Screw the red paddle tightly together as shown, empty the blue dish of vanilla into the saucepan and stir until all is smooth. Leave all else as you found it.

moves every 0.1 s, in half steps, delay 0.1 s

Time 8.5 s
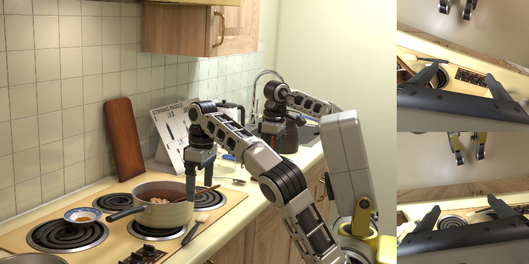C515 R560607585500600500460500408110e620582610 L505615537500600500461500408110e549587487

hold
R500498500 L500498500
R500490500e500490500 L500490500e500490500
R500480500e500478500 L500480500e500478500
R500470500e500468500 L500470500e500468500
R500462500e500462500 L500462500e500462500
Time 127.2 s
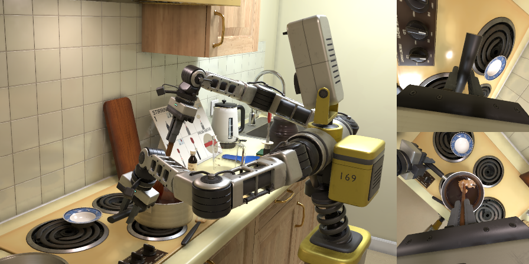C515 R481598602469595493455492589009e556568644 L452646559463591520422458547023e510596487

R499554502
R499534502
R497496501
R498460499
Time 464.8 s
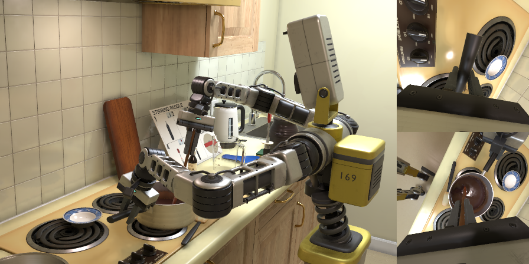C515 R493606599480596480405476481009e558570653 L452646558463591519423459549023e510596486

R433496517504502512500
R438502515502500511500
R453508512501500509500
R469512507502502507500
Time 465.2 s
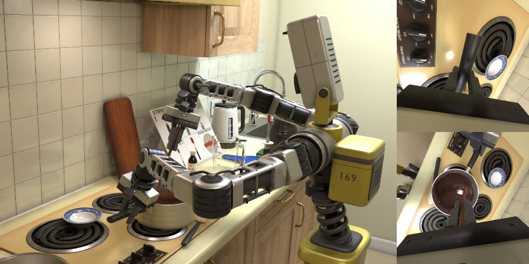C515 R479605602472594481407469481009e556571645 L452646558463591519423459549023e510596486

R486516503
R495520502
R501520503
R504516500
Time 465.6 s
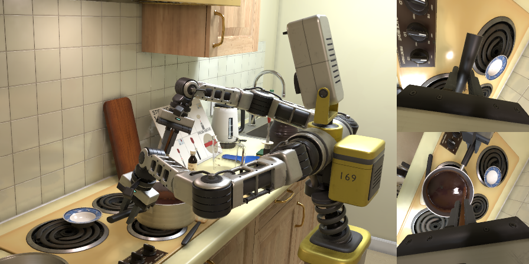C515 R476609602470594482407467482009e555573646 L452646558463591519423459549023e510596486

R517508500500500496500
R532502502500500494500
R546496503501498492500
R557494503502498490500
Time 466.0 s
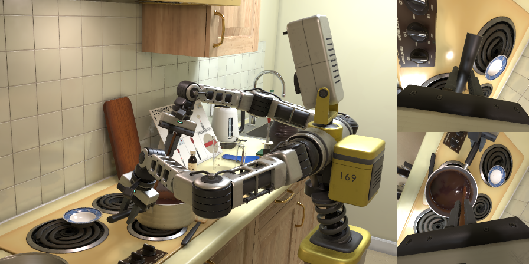C515 R481610603473595482406470482009e557573651 L452646558463591519423459549023e510596486

R559494504500500489500
R555494502500500489500
R542490503499500491500
R526486504501500492500
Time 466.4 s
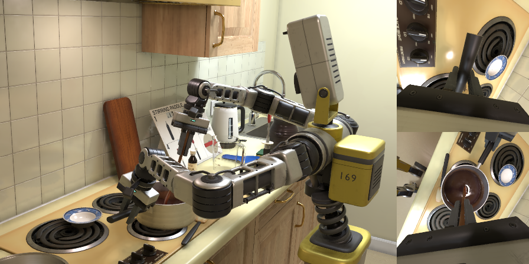C515 R493609603480596483405476481009e559571658 L452646558463591520423459549023e510596486

R520480508503500486500
R519472512505500481500
R521474512506500479500
R520482514506500479500
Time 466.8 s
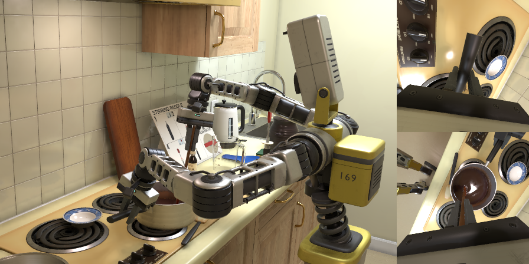C515 R498604605491598485403488481009e559568654 L452646558463591519423459549023e510596486

R515492510504500484500
R509504505504500491500
R503516503
R500522500
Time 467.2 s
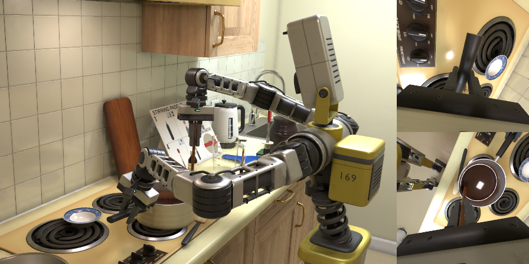C515 R501603607501599488402498481009e559568652 L452646558463591519423459549023e510596486

R500520500
R498516499499500502500
R494510500498500506500
R489506496498500510500
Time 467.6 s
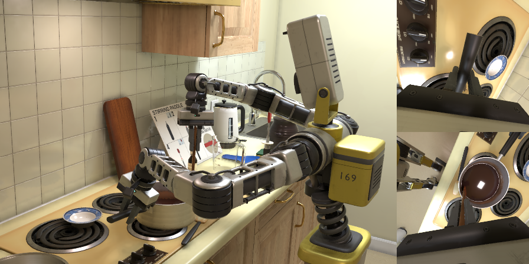C515 R501607607500599488402497481009e558570654 L452646558463591519423459549023e510596486

R482504491495500517500
R477506487493500523500
R471506487493500523500
R467506485495500519500
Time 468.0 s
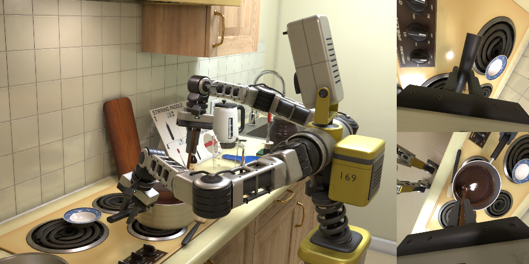C515 R496609605486598484403483481009e559571657 L452646558463591519423459549023e510596486

R470500488498500512500
R474494490497500507500
R467486485497500507500
R458482475495500507500
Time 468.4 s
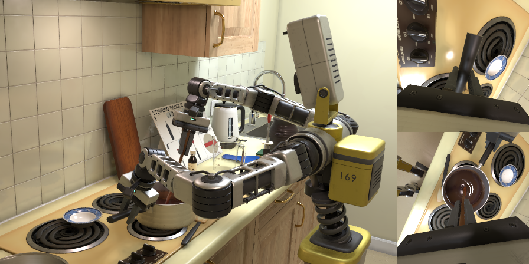C515 R490608602478596482405475482009e558571654 L452646558463591519423459549023e510596486

R452484468495498509500
R453490471495498509500
R464498477497500507500
R476506484498500506500
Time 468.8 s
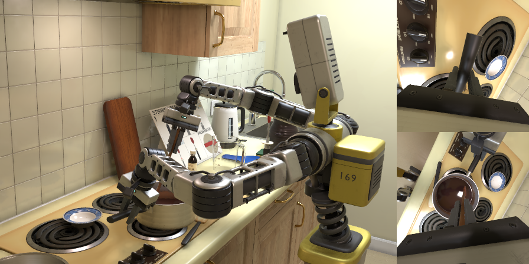C515 R480605596473594478407469482009e555572643 L452646558463591519423459549023e510596486

R490514494
R498520499
R502520501
R504516501
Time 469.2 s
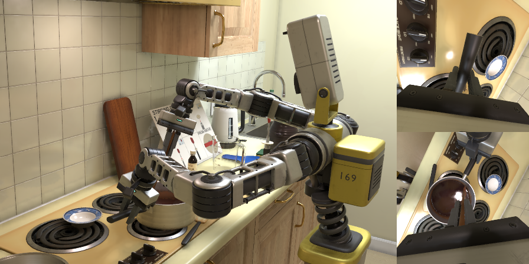C515 R478609595472593478407467482009e555574643 L452646558463591519423459549023e510596486

R515510506501500498500
R528502511502500494500
R543496517503500493500
R552494520504500491500
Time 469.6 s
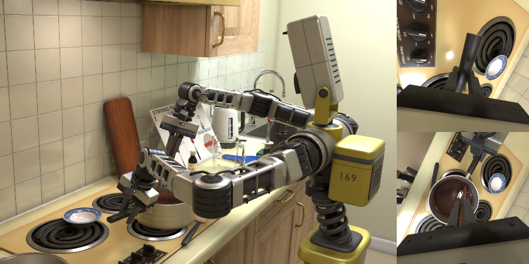C515 R483610596474594479407470482009e556573649 L452646558463591519423459549023e510596486

R556494522504500489500
R552494520502500488500
R537492515501500492500
R524488505501500492500
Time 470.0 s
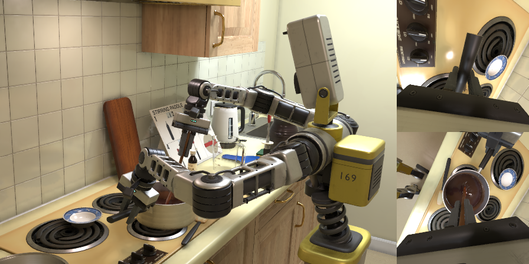C515 R494609601480596481405477481009e559572657 L452646558463591520423459549023e510596486

R522478498501500486500
R524472492501500481500
R526474493502500477500
R524482492502500477500
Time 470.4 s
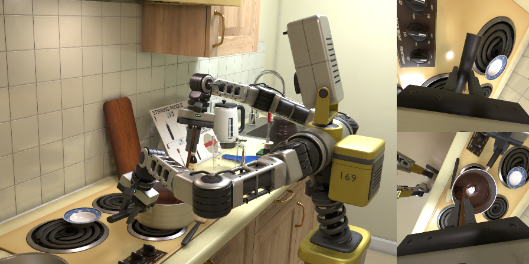C515 R499604600491598482403488481009e558569653 L452646558463591519423459549023e510596486

R516492493501500486500
R508502497501500492500
R504514501
R502522501
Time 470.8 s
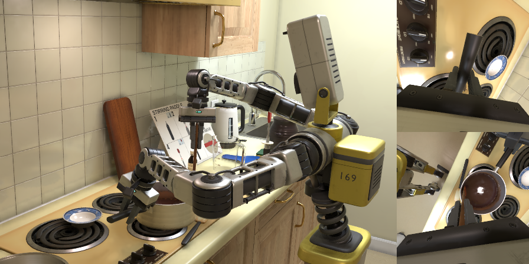C515 R502603599501599483402498481009e558569650 L452646558463591519423459549023e510596486

R499522502
R498516499499500502500
R495510496498500506500
R490506492498500510500
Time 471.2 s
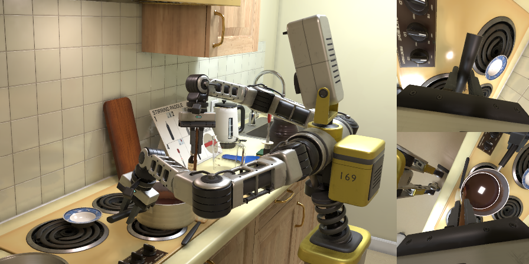C515 R502607599500598482402497481009e557571652 L452646558463591519423459549023e510596486

R485504490497500514500
R485504490495500517500
R491504495495500517500
R501504498496500516500
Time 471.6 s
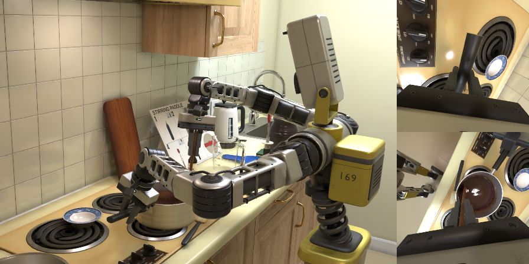C515 R499608597489597480403486481009e558572655 L452646558463591519423459549023e510596486

R504502500
R502500501499500504500
hold
hold
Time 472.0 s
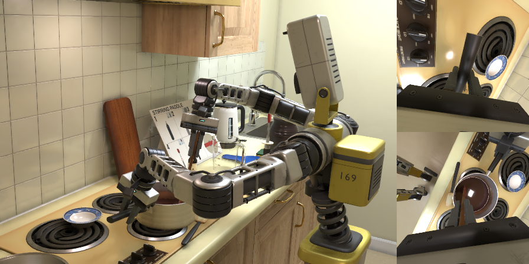C515 R500609597483596478404479481009e559572658 L452646558463591520423459549023e510596486

hold
hold
hold
hold
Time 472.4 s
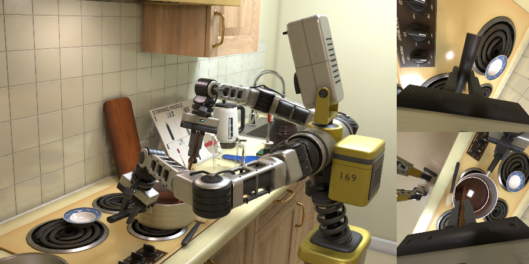C515 R500609597484596478404479481009e559572658 L452646558463591520423459549023e510596486

hold
hold
hold
hold
